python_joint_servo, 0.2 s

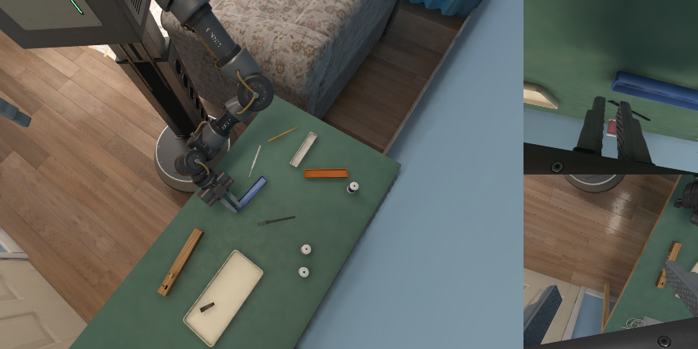R joints 150 -9 -132 95 -28 54 -157, 457 21 1299, 0 0 -100, 0 100 0, 110. L joints 32 40 -82 95 53 -88 70, 518 398 840, 48 56 -67, -77 64 -1, 14. Torso joints 852. Camera 702 551 1671, -34 -7 -94, -1 100 -7
right.servo_j([2.619, -0.162, -2.302, 1.665, -0.495, 0.945, -2.740])
right.gripper.move(0.110)
left.servo_j([0.562, 0.705, -1.433, 1.660, 0.933, -1.531, 1.221])
left.gripper.move(0.014)
torso.move(0.852)

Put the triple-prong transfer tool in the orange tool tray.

left.servo_j([0.389, 0.682, -1.028, 1.682, 0.857, -1.519, 1.090])
